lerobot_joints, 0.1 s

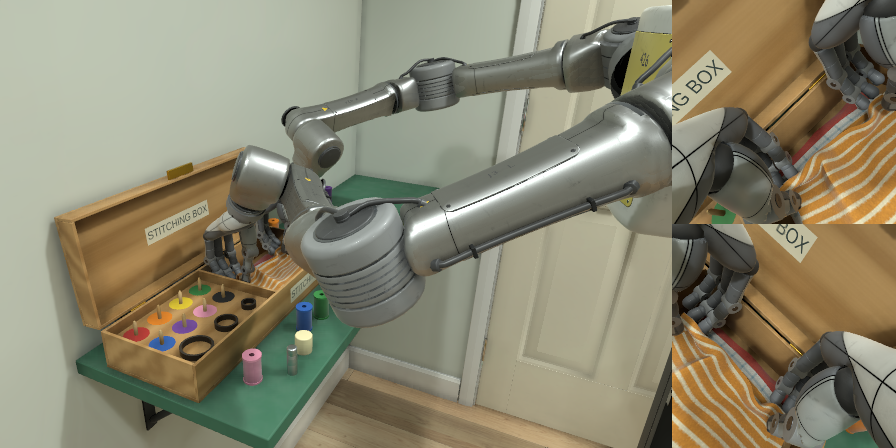R joints 71 33 -75 72 -124 60 -123, 704 -44 45, -13 1 -99, 99 9 -13, 9, tips 16 38 134, 25 64 136, 6 62 135, -11 64 131. L joints 55 34 -63 89 44 -66 48, 718 93 46, -14 2 -99, -95 30 14, 10, tips 16 -37 134, 25 -65 135, 6 -62 135, -11 -65 131. Torso joints 741. Base. Camera 296 808 498, 29 -87 -39, -95 -32 3
{"right_j1.pos": 71.3, "right_j2.pos": 33.1, "right_j3.pos": -75.4, "right_j4.pos": 71.9, "right_j5.pos": -124.0, "right_j6.pos": 59.9, "right_j7.pos": -123.3, "right_grip.pos": 9, "right_thumb_x.pos": 16.4, "right_thumb_y.pos": 37.6, "right_thumb_z.pos": 134.4, "right_index_x.pos": 24.6, "right_index_y.pos": 63.5, "right_index_z.pos": 135.5, "right_middle_x.pos": 6.4, "right_middle_y.pos": 62.4, "right_middle_z.pos": 135.2, "right_ring_x.pos": -11.2, "right_ring_y.pos": 64.1, "right_ring_z.pos": 131.4, "left_j1.pos": 55.3, "left_j2.pos": 34.4, "left_j3.pos": -63.2, "left_j4.pos": 88.7, "left_j5.pos": 43.6, "left_j6.pos": -65.7, "left_j7.pos": 48.5, "left_grip.pos": 10, "left_thumb_x.pos": 16.2, "left_thumb_y.pos": -36.6, "left_thumb_z.pos": 134.4, "left_index_x.pos": 24.7, "left_index_y.pos": -64.6, "left_index_z.pos": 135.1, "left_middle_x.pos": 6.3, "left_middle_y.pos": -62.0, "left_middle_z.pos": 134.6, "left_ring_x.pos": -11.5, "left_ring_y.pos": -65.0, "left_ring_z.pos": 131.3, "t1.pos": 741.3, "forward.pos": 0.0, "left.pos": 0.0, "turn_left.pos": 0.0}

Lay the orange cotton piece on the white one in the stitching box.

{"right_j1.pos": 71.3, "right_j2.pos": 32.9, "right_j3.pos": -75.6, "right_j4.pos": 71.8, "right_j5.pos": -124.5, "right_j6.pos": 59.8, "right_j7.pos": -123.0, "right_grip.pos": 15, "right_thumb_x.pos": 16.0, "right_thumb_y.pos": 35.2, "right_thumb_z.pos": 134.5, "right_index_x.pos": 24.6, "right_index_y.pos": 66.6, "right_index_z.pos": 135.5, "right_middle_x.pos": 6.5, "right_middle_y.pos": 68.1, "right_middle_z.pos": 135.2, "right_ring_x.pos": -11.2, "right_ring_y.pos": 67.2, "right_ring_z.pos": 131.4, "left_j1.pos": 55.1, "left_j2.pos": 34.4, "left_j3.pos": -63.1, "left_j4.pos": 88.7, "left_j5.pos": 43.3, "left_j6.pos": -65.4, "left_j7.pos": 48.6, "left_grip.pos": 16, "left_thumb_x.pos": 15.8, "left_thumb_y.pos": -34.4, "left_thumb_z.pos": 134.6, "left_index_x.pos": 24.7, "left_index_y.pos": -67.0, "left_index_z.pos": 135.1, "left_middle_x.pos": 6.3, "left_middle_y.pos": -69.4, "left_middle_z.pos": 135.8, "left_ring_x.pos": -11.5, "left_ring_y.pos": -67.3, "left_ring_z.pos": 131.3, "t1.pos": 741.3, "forward.pos": 0.0, "left.pos": 0.0, "turn_left.pos": 0.0}
